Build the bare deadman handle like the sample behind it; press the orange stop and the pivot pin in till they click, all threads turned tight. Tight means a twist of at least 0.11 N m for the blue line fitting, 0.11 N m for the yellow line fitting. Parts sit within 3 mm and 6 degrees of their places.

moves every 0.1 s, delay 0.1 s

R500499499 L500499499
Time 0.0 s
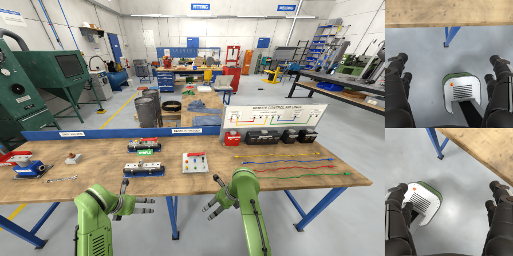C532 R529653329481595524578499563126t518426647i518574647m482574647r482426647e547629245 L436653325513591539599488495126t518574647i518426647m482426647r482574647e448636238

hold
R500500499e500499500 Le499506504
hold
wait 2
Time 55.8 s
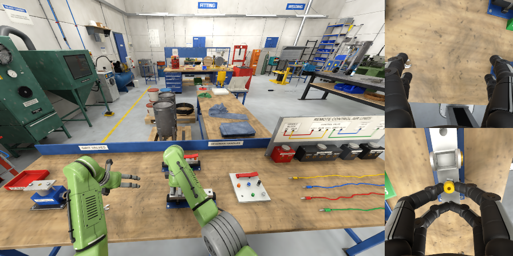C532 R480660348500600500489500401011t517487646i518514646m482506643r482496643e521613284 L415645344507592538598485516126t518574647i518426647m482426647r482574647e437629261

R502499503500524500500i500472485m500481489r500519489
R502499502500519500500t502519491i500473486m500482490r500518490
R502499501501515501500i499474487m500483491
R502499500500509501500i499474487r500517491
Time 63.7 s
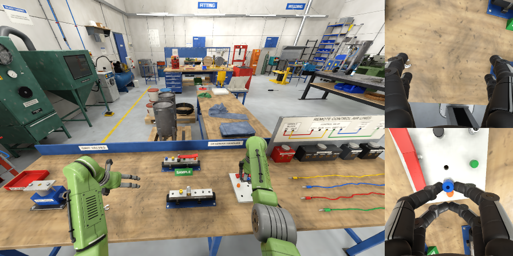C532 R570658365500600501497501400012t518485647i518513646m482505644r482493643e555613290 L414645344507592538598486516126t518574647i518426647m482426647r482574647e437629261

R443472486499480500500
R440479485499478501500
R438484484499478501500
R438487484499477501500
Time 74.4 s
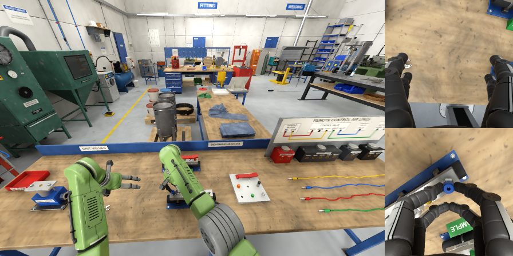C532 R476662351500600500412500547012t518486646i518514646m482506642r482494642e518606286 L415647344507592538598485516126t518574647i518426647m482426647r482574647e437631261

R501499499500499500500t500511496i500484493m500491496r500509496
R500498499500494500500t500504499i500494498m500497499r500503499
R497498500500474500500t500499500i500501500m500501500r500499500
R494499500500453500500t500499500i500501500m500501500r500499500
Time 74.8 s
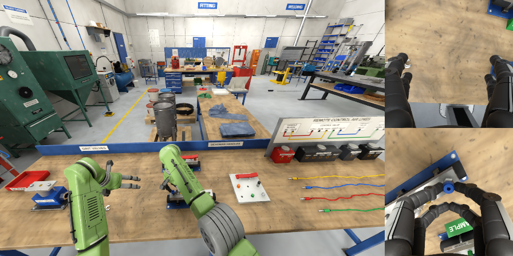C532 R476662351500600500409500541014t518485646i518515646m482506643r482494643e518606286 L415647344507592538598485516126t518574647i518426647m482426647r482574647e437632262

R492499499500442500500t500498500i500501500m500502500r500498500
R492499498500440500500i500501500
R493499496500440501500
R494499494500439500500e495511501
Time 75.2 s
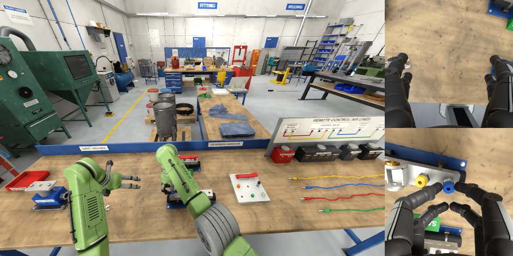C532 R472661351500600500407500463018t518483646i518517646m482508643r482492643e516609287 L415647344507592538598485516126t518574647i518426647m482426647r482574647e437632262

R495499492500439500500t500499500i500501500m500506502r500494502e496513500 Le500498499
R496499492500440500500m500508502r500492502e496513499 Le501496499
R498499491500440500500t500499500i500501500m500508503r500492503
R500500489500440500500t500499500i500501500
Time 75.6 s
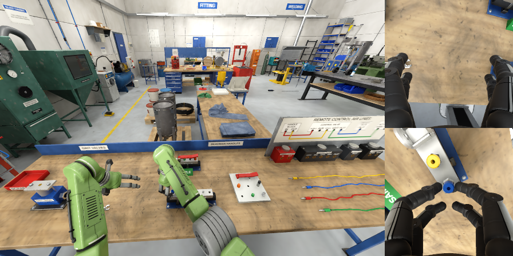C532 R470660348500600500468500405019t518482646i518518646m482514645r482486645e515612287 L415645344508592538598485516126t518574647i518426647m482426647r482574647e437629261

R501499490500439500500m500503501r500497501
R503500490500439500500
R505499491500440500500r500498500
R507500492500440500500m500501500
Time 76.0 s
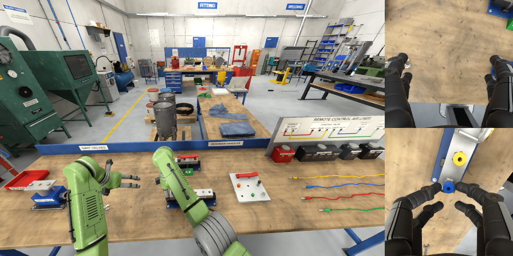C532 R470660344500600500550500414021t518481646i518518646m482518646r482482646e515617285 L415645344507592538598485516126t518574647i518426647m482426647r482574647e437629261

R509500494500439500500
R509499495500443500500
R506499497500463500500
hold
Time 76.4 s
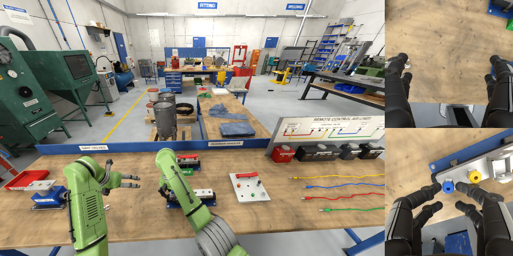C532 R473660342500600500597500477021t518481646i518518646m482519646r482481646e516622283 L415645344507592538598485516126t518574647i518426647m482426647r482574647e437629261

R501499499
hold
R501499499500500500500t500502500i500498500m500498500r500502500
Rt500504500i500496500m500496500r500504500
Rt500504500
Rt500503500i500496500m500496500r500504500
